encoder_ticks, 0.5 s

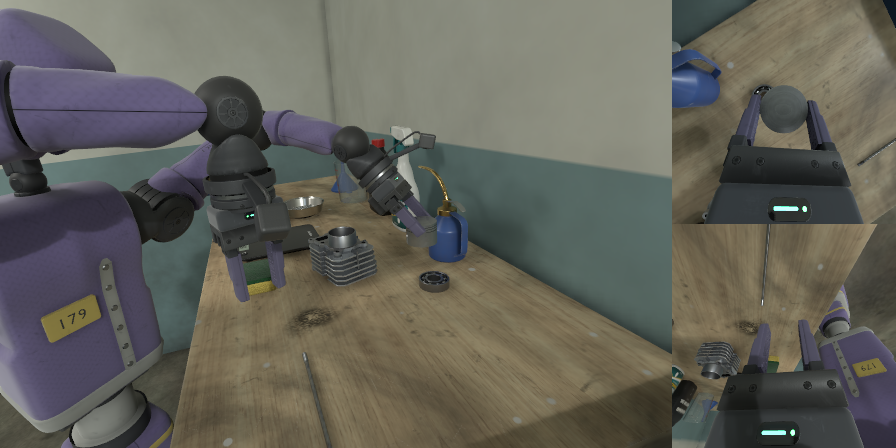R joints 141 -7 -123 64 -34 83 -100, 374 64 167, -1 0 -100, -43 -90 0, 32. L joints -14 122 11 93 104 -39 23, 460 368 137, 64 7 -76, 11 -99 0, 51. Torso joints 298. Camera 634 -180 345, -50 80 -33, 86 50 -10
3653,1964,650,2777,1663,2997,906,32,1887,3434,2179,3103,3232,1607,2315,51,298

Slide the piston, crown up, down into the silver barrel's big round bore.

3452,1897,688,2717,1496,2921,1161,32,2506,3406,1708,3348,3248,1514,2208,41,298
